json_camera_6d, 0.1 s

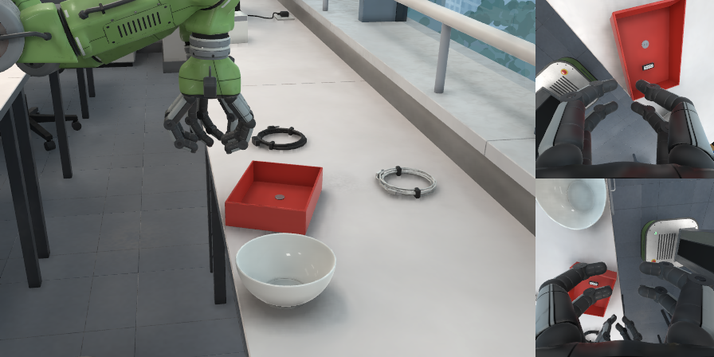R -91 -46 991, -4 92 40, -99 1 -12, 40, tips 18 -30 132, 18 26 130, -18 26 130, -18 -26 130. L -85 -79 1181, 20 93 31, 86 -2 -51, 24, tips 18 22 145, 18 -18 144, -18 -18 144, -18 18 144. Camera 565, 1 -91 -42
{"right": {"position": [-0.091, -0.046, 0.991], "rotation": [0.112, 0.399, -0.910, -0.993, 0.009, -0.118], "gripper": 0.040, "thumb": [0.018, -0.030, 0.132], "index": [0.018, 0.026, 0.130], "middle": [-0.018, 0.026, 0.130], "ring": [-0.018, -0.026, 0.130]}, "left": {"position": [-0.085, -0.079, 1.181], "rotation": [0.470, -0.370, 0.801, 0.859, -0.018, -0.512], "gripper": 0.024, "thumb": [0.018, 0.022, 0.145], "index": [0.018, -0.018, 0.144], "middle": [-0.018, -0.018, 0.144], "ring": [-0.018, 0.018, 0.144]}}

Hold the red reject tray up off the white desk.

{"right": {"position": [-0.083, -0.039, 0.993], "rotation": [0.316, 0.374, -0.872, -0.948, 0.097, -0.302], "gripper": 0.039, "thumb": [0.018, -0.029, 0.131], "index": [0.018, 0.027, 0.130], "middle": [-0.018, 0.027, 0.130], "ring": [-0.018, -0.027, 0.130]}, "left": {"position": [-0.070, -0.060, 1.176], "rotation": [0.359, -0.391, 0.847, 0.899, -0.098, -0.426], "gripper": 0.036, "thumb": [0.018, 0.026, 0.146], "index": [0.018, -0.026, 0.146], "middle": [-0.018, -0.026, 0.146], "ring": [-0.018, 0.026, 0.146]}}
